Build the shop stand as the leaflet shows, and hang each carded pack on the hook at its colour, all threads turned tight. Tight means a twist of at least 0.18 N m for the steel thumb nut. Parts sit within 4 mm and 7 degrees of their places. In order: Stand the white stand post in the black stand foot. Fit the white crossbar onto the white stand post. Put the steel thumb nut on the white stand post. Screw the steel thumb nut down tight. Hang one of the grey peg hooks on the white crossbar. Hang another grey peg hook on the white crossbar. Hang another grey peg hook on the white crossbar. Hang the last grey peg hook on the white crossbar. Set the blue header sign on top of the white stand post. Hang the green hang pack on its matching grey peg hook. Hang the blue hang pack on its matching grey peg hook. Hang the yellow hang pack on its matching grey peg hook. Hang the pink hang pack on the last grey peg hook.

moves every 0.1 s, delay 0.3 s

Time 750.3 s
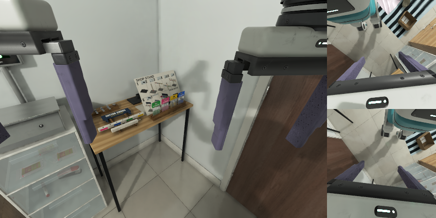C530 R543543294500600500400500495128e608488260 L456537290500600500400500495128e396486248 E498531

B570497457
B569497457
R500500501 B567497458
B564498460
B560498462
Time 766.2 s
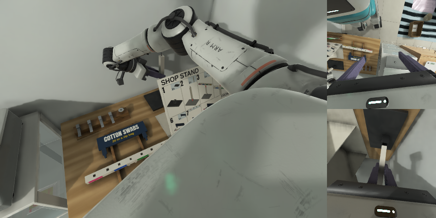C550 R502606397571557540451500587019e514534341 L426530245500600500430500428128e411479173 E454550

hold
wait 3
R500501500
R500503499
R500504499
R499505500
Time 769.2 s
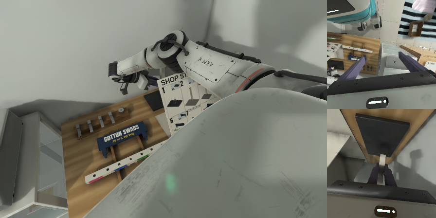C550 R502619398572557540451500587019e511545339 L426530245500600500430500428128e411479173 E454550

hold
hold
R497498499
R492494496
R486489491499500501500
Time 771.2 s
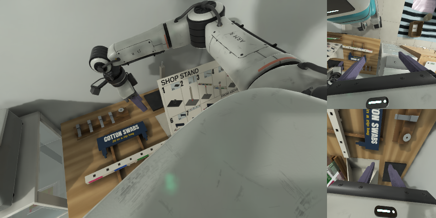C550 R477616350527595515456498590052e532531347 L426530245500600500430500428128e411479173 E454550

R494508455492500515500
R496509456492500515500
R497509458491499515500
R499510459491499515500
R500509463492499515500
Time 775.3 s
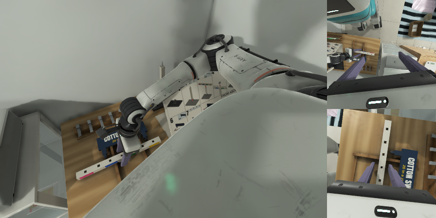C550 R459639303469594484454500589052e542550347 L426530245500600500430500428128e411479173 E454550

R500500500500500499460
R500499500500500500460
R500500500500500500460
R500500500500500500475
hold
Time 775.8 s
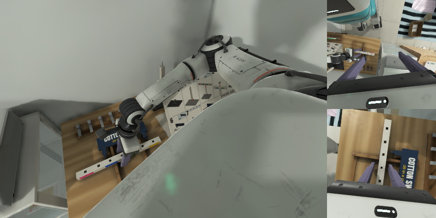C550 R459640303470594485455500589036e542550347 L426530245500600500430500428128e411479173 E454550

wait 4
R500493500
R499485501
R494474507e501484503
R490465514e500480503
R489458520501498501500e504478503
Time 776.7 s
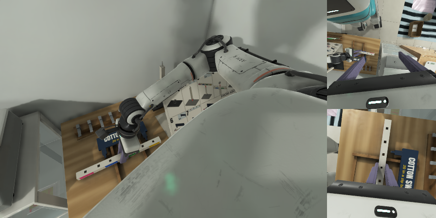C550 R459638303470594484455500589024e542548347 L426530245500600500430500428128e411479173 E454550

R490456525501496502500e509477503
R493455529501496502500
R496457531502495502500
R500458533502495502500
R505460535501496502500
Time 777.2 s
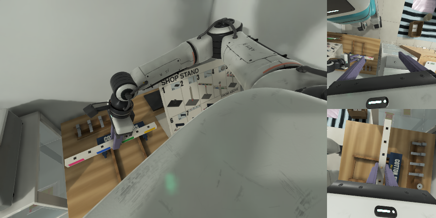C550 R454616313468594484452498587024e545536348 L426529245500600500430500428128e411479173 E454550

R510463538501497501500
R514466539501498501500
R518470539
R521473540501499500500e520491497
R525476540
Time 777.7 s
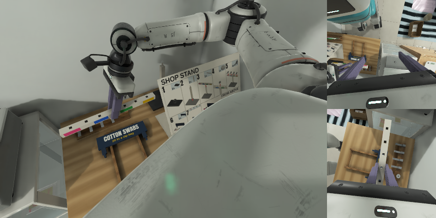C550 R457595332467593484445495583024e555530348 L426529245500600500430500428128e411479173 E454550

R529479540500500499500
R532484540
R534487539499501499500
R536490538499502498500
R537493538500503498500
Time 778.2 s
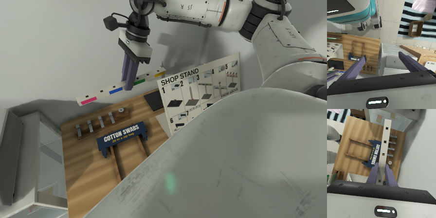C550 R470582354467593484444495583024e566528346 L426530245500600500430500428128e411479173 E454550

R538496537500504498500
R540499536499504498500e510498497
R541502535499503497500e508498497
R540504534499503498500e506501498
R535507531e503501499
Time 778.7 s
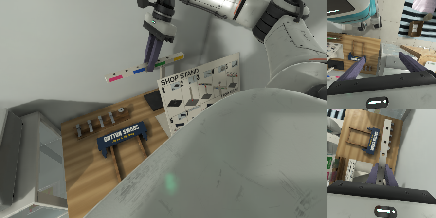C550 R490578374468593484448497585024e573528344 L426530245500600500430500428128e411479173 E454550

R528508526500501499500
R516508518
R506507511
R501504506
hold
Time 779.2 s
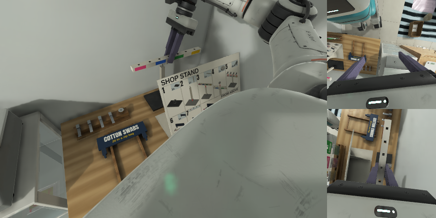C550 R509581391470594483451500587024e574529344 L426530245500600500430500428128e411479173 E454550

hold
hold
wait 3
R491499502501500503500
R482499505501500505500
R479500506502500506500
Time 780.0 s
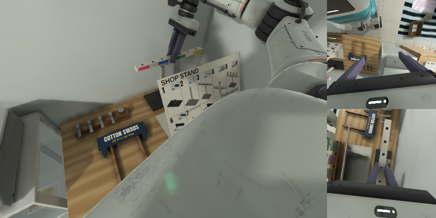C550 R509582393470594483451500587024e573529344 L426530245500600500430500428128e411479173 E454550

R481501506502500506500
R486503504501500505500
R491505503501501503500
R496506502
R500506500
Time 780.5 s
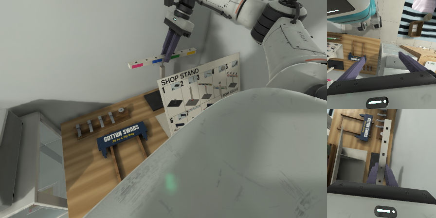C550 R501583395462591485451494587024e570530345 L426530245500600500430500428128e411479173 E454550

R502507499
R502507500
R501506500
R500506500500499499500
R499505500498499494500
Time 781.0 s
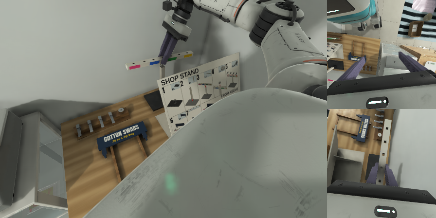C550 R499586396460591486452492587024e571531345 L426530245500600500430500428128e411479173 E454550

R499504500497500490500
R499502500498501492500
hold
hold
R500503500500498500500
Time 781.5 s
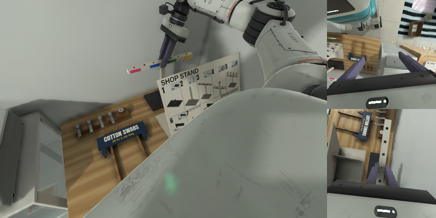C550 R499589396469594483451499587024e564530347 L426530245500600500430500428128e411479173 E454550

R499506500500497500500
R499508499500497500500
R500507500500497500500
R500504500
hold
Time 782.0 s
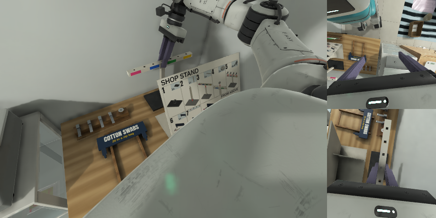C550 R499591396471594483449500586024e563531347 L426530245500600500430500428128e411479173 E454550

hold
hold
R500501500500500500521
hold
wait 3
R500500500
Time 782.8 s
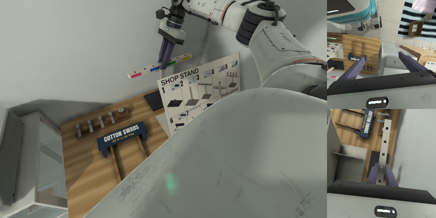C550 R499592396471594482447500585024e562532347 L426530245500600500430500428128e411479173 E454550

R501496501
R503490502
R503485501
R500482499
R492480493501499501500
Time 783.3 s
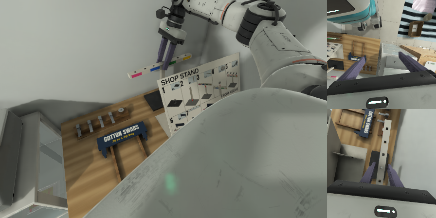C550 R500591396471594482447500585045e562531347 L426530245500600500430500428128e411479173 E454550

R480480485503498502500
R470481478506497502500
R464483473507496502500
R460486471506496502500e497493500
R459491471506496501500e489492502
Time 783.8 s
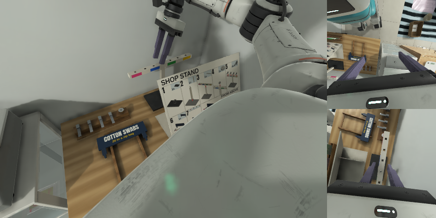C550 R492581390470594486445495583045e564528346 L426530245500600500430500428128e411479173 E454550

R459498471506495499500e481493503
R460506471505495497500e476495503
R461513473505495496500
R463521476504494495500
R467529479504494494500
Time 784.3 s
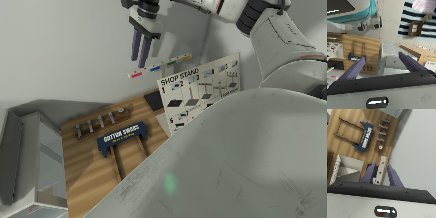C550 R470577375471596495438486577045e557524347 L426530245500600500430500428128e411479173 E454550

R472536483503494492500
R477541487503494491500
R482544491502493491500
R487546494502494491500
R490548496501495491500
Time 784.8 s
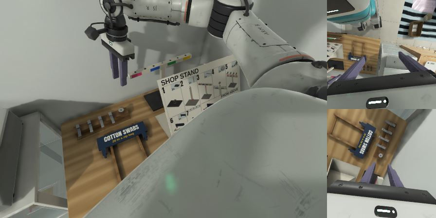C550 R454594364485599499428490569045e537527347 L426530245500600500430500428128e411479173 E454550

R493546498501496493500
R496541500501498496500
R498532500500499498500
R499521500
R499510501
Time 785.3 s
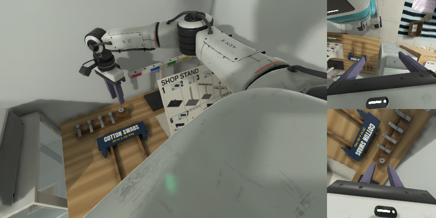C550 R449619362500600500422500562045e521538343 L426530245500600500430500428128e411479173 E454550

R499503500
hold
R500500500
hold
hold
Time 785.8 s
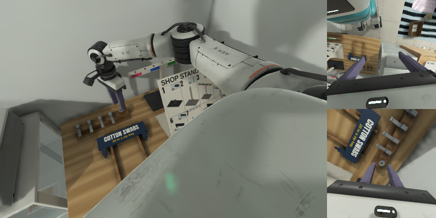C550 R448625362500600500421500562045e519541342 L426530245500600500430500428128e411479173 E454550

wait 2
R500506500
R499513500
R499518500
R499520500
R500518500
R500515500
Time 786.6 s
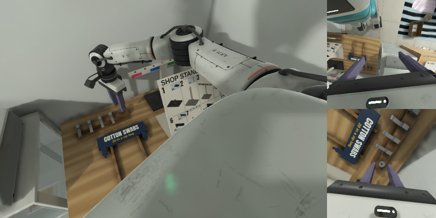C550 R448630362500600500421501562045e518543342 L426530245500600500430500428128e411479173 E454550

R499508500
R500503500
hold
R500500500500500500460
R500500500500500500460
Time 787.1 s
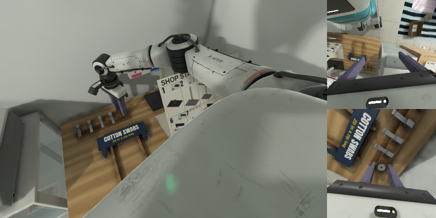C550 R448636362500600500421500562045e516547340 L426530245500600500430500428128e411479173 E454550

R500500500500500500460
hold
R500500500500500500468
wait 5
R500493500
R501485498500498500500
R504473494499494501500e512482508
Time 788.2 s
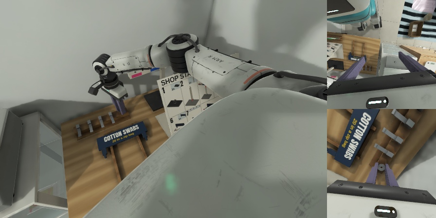C550 R448636362500600500421500562025e516547341 L426530245500600500430500428128e411479173 E454550

R507465490498489502500
R509462490498486502500
R510463491498484501500
R512464493498483501500
R514464494498483501500
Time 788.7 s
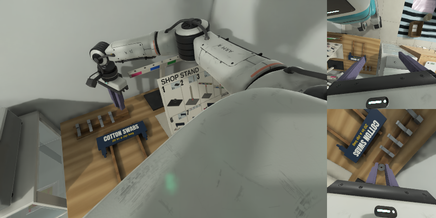C550 R450620359498600498413499550025e524537345 L426529245500600500430500428128e411479173 E454550

R517465497499483501500
R518465500499483502500
R520466503499483501500
R522467507499484501500
R524470511500484501500
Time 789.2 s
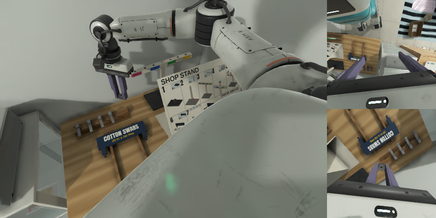C550 R459601356496600495402497520025e536529347 L426529245500600500430500428128e411479173 E454550

R526473514500483501500
R527476518501483500500
R528479522501484500500e520491499
R529483526501484500500
R529487529502484500500
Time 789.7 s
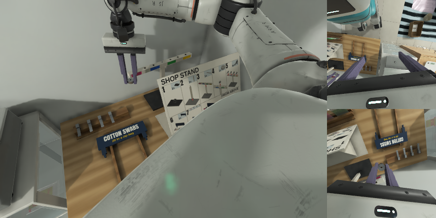C550 R472585363495600494401495488025e548524348 L426529245500600500430500428128e411479173 E454550

R529492532502484499500
R528494534502484499500
R527498535503484499500
R526501534504485499500
R524505532503487498500
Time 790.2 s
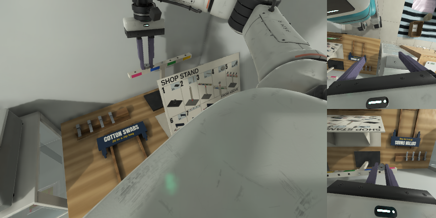C550 R488579379497600495409495459025e555523347 L426530245500600500430500428128e411479173 E454550

R520507528502489498500
R513507520502492498500
R508505513502496499500
hold
R501501502
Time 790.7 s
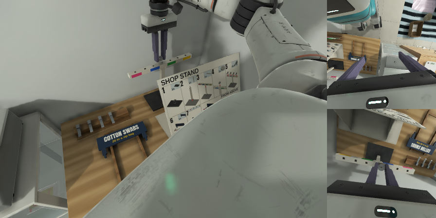C550 R499582395500600499420499440025e556525347 L426530245500600500430500428128e411479173 E454550

R500500500
hold
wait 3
R501501500
R501502501
R501504501
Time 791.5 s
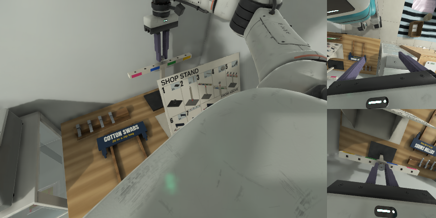C550 R500583396500600500421500439025e556525347 L426530245500600500430500428128e411479173 E454550

R501506500
R501507500
R500506500
hold
R499501500
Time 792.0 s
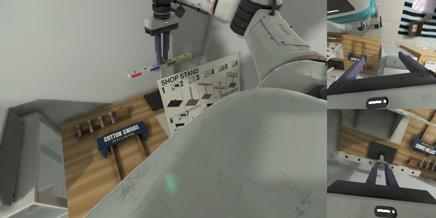C550 R501585396500600500421500439025e557526348 L426530245500600500430500428128e411479173 E454550

R500500500
hold
R500500500500502500500
R500500500500516500500
R500500500500532500500e501496499
R500500500500544500500
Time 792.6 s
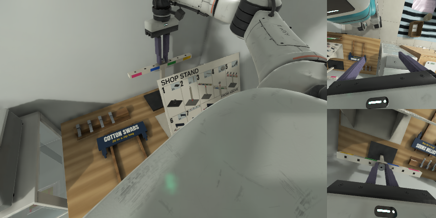C550 R500586397500600500420500440025e557526348 L426530245500600500430500428128e411479173 E454550

R500500500500550500500
R500500500500553500500
R500500500500553500500
R500500500500553500500
R500500500500553500500
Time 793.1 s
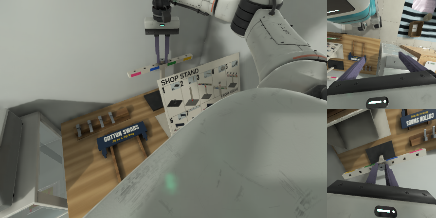C550 R500586396500600500401500516025e557525347 L426530245500600500430500428128e411479173 E454550

R500500500500553500500
R500500500500553500500e501496499
R500500500500553500500
R500500500500552500500
R500500500500545500500
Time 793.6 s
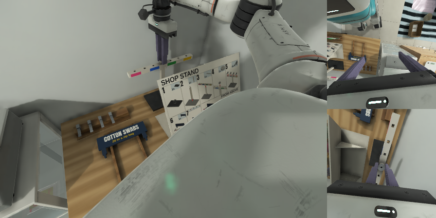C550 R500586397500600500459500591025e557525347 L426530245500600500430500428128e411479173 E454550

R500500500500535500512
R500500500500519500500
R500500500500506500500
hold
hold
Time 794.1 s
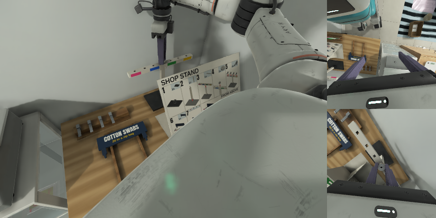C550 R500586397500600500528500596025e557525347 L426530245500600500430500428128e411479173 E454550

hold
R500500500500497500500
R500500500500482500500
R500500500500464500500
R500500500500451500500
R500500500500445500500
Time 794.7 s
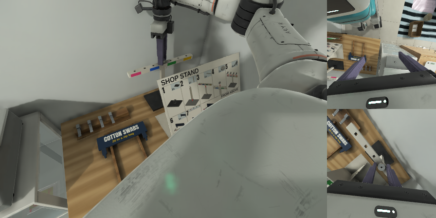C550 R500586397500600500524500597037e557525347 L426530245500600500430500428128e411479173 E454550

R501500500500442500500
R501500500500441500500
R500500499500441500500e500498500
R500500499500442500500
R500499500501442500500
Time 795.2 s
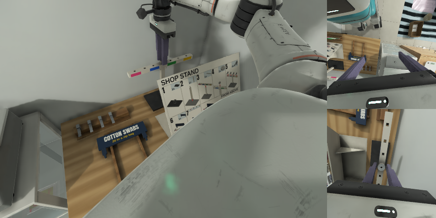C550 R500586397500600500434500575037e557526348 L426530245500600500430500428128e411479173 E454550

R500500500500443500500
R500500500500451499500
R500500500500462499482
R500500500500478500500
R500500500
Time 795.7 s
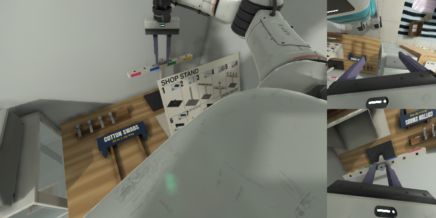C550 R500586396500600500402500479037e557526348 L426530245500600500430500428128e411479173 E454550

hold
R499500500500503500500
R499500500500518500500
R500500500500536500500
R500500500500549500500e501496499
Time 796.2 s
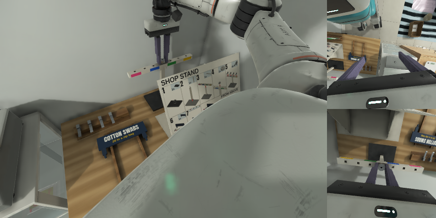C550 R500586396500600500411500454025e557526348 L426530245500600500430500428128e411479173 E454550

R500500500500556500500
R500500500500558500500
R500500500500559500500
R500500500500559500500
R500500500500559500500
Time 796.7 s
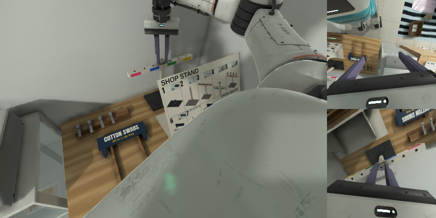C550 R500586396500600500405500530025e557525347 L426530245500600500430500428128e411479173 E454550

R501500500500559500500
R501500500500557500500e502498499
R500500500500549500500
R500500500500538499500
R500500500500521499500
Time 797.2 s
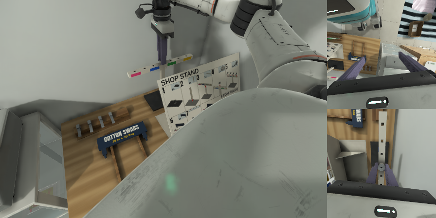C550 R500586396500600500484500599025e557525347 L426530245500600500430500428128e411479173 E454550

R500500500500507500500
hold
hold
R500500500500500499512
hold
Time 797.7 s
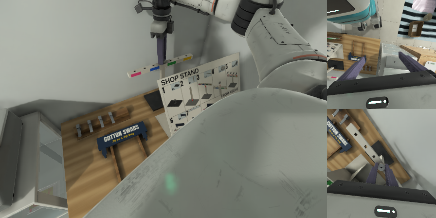C550 R500586397500600500529500596025e557525347 L426530245500600500430500428128e411479173 E454550

hold
hold
R501500500500497500500
R500500500500482500500
R500500500500464500500
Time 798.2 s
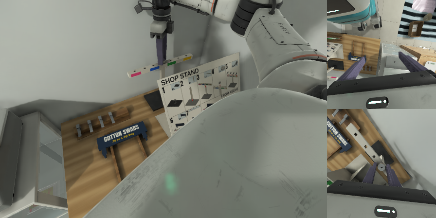C550 R500586397500600500529500596037e556525347 L426530245500600500430500428128e411479173 E454550

R500500499500451500500
R500500499500445500500
R500500500500442500500e500498500
R500500500500441500500
R500500500500441500500
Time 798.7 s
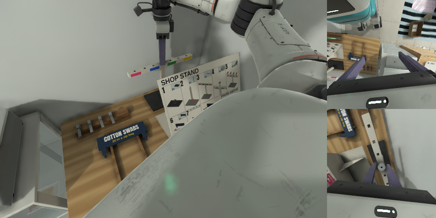C550 R500586396500600500473500596037e557526347 L426530245500600500430500428128e411479173 E454550

R500500500500441500500
R500500500500441500500
R500500500500443499500
R500500500500451499500
R500500500500462500482
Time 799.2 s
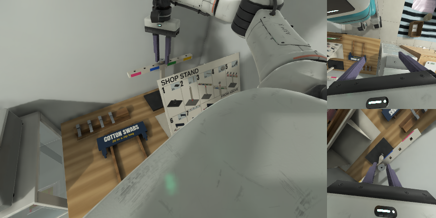C550 R500586396499600500402499519037e557526347 L426530245500600500430500428128e411479173 E454550

R500500500500479500500
R500500500500493500500
hold
hold
hold
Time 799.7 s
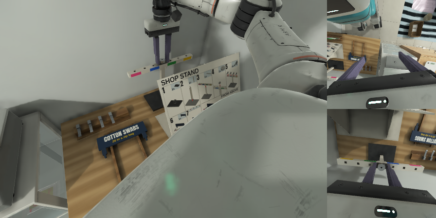C550 R500586396500600500412500453026e557526348 L426530245500600500430500428128e411479173 E454550

R500500500500503500500
R500500500500519500500e501496499
R500500500500536500500
R500500500500548500500
R500500500500555500500
R500500500500558500500
